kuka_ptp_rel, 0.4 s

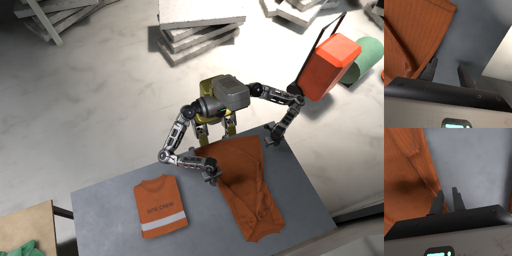R joints 55 48 -50 115 62 -102 -129, 446 -213 908, 23 1 -97, 4 -100 0, 22. L joints 53 60 -54 126 -103 103 60, 348 238 889, 0 0 -100, -1 100 0, 49. Torso joints 374. Base. Camera 799 -421 2430, -44 13 -89, 35 94 -4

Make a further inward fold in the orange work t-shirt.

R: PTP_REL {A1 -2.30, A2 8.60, A3 -1.41, A4 10.17, A5 9.71, A6 -0.81, A7 6.63}
L: PTP_REL {A1 -0.04, A2 0.02, A3 -0.02, A4 -0.02, A5 -0.04, A6 -0.05, A7 -0.04}
